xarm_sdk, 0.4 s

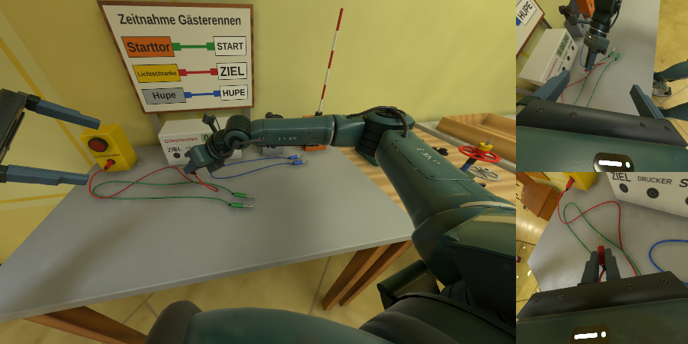R 558 0 86, 45 61 -65, 57 -76 -31, 12. L 456 145 245, 18 -78 -61, -92 9 -38, 110. Base. Camera 109 -32 397, 72 -29 -62, -38 -93 0
right.set_servo_cartesian([557.7, -0.5, 85.8, -154.2, -43.9, 18.4])
right.set_gripper_position(96)
left.set_servo_cartesian([456.0, 145.3, 244.9, -147.9, -44.3, -119.0])
left.set_gripper_position(850)
base.move(0.0, 0.0, 0.0)

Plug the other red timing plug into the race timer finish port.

right.set_servo_cartesian([582.1, 26.9, 81.3, -149.1, -41.9, -2.6])
right.set_gripper_position(0)
base.move(0.0, 0.1, 0.0)
